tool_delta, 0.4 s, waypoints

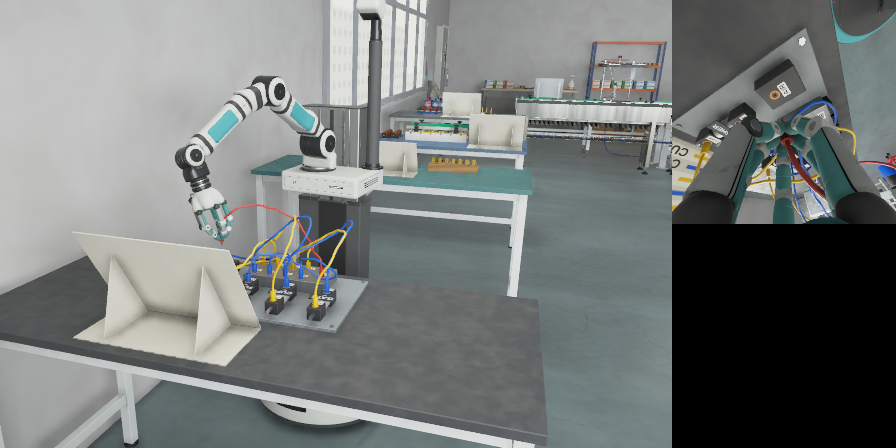R -352 534 1659, 33 94 -7, 92 -33 -21, 9, tips 0 -11 146, 13 -4 146, 8 11 147, -8 9 146, -10 -3 146. Base. Camera 1499, 0 29 96, 100 -1 0

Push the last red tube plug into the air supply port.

R500486538501500500512t500524484i468510473m478471471r520473473l531510473 B500500500
